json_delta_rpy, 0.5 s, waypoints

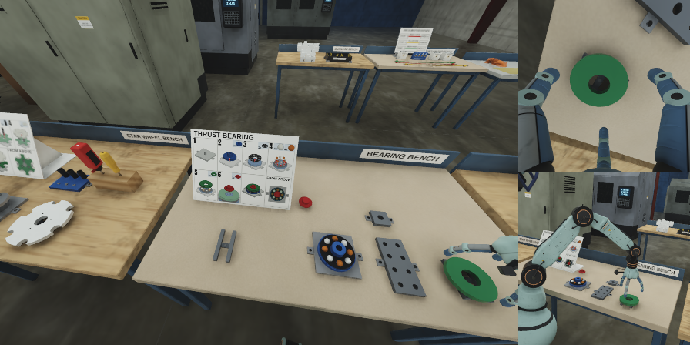R 408 -319 85, 2 -1 -100, 98 21 2, 138, tips 0 -77 147, 67 38 147, -66 39 147. Base. Camera 52 235 632, 67 22 -70, 31 -95 0

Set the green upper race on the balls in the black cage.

{"arm": {"position": {"x": 0.8, "y": -9.7, "z": -25.6}, "rotation": {"roll": 0.6, "pitch": 1.3, "yaw": -1.0}, "grip": 0.98, "index": {"index_x": -0.3, "index_y": 0.0, "index_z": 0.4}, "middle": {"middle_x": 0.2, "middle_y": 0.2, "middle_z": 0.4}}, "base": {"forward": 0.0, "left": -0.1, "turn_left": 0.0}}
